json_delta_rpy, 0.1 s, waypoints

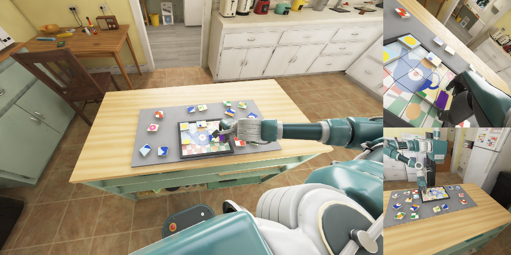R 388 -284 40, 0 0 -100, 99 -17 0, 30, tips 14 16 124, 15 78 126, 6 43 70, -10 41 60, -22 39 55. Base. Camera 121 -29 576, 55 -19 -81, -33 -94 0

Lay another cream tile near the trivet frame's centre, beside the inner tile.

{"arm": {"position": {"x": 8.9, "y": -34.9, "z": 20.0}, "rotation": {"roll": 0.0, "pitch": -0.2, "yaw": -8.3}, "grip": 0.34, "thumb": {"thumb_x": 0.8, "thumb_y": -2.0, "thumb_z": 0.0}, "index": {"index_x": 0.0, "index_y": 2.0, "index_z": 0.0}, "middle": {"middle_x": 0.0, "middle_y": 0.8, "middle_z": 3.5}, "ring": {"ring_x": 0.0, "ring_y": -1.0, "ring_z": 5.0}, "little": {"little_x": 0.0, "little_y": 0.0, "little_z": 2.0}}, "base": {"forward": 0.4, "left": 0.0, "turn_left": 0.0}}
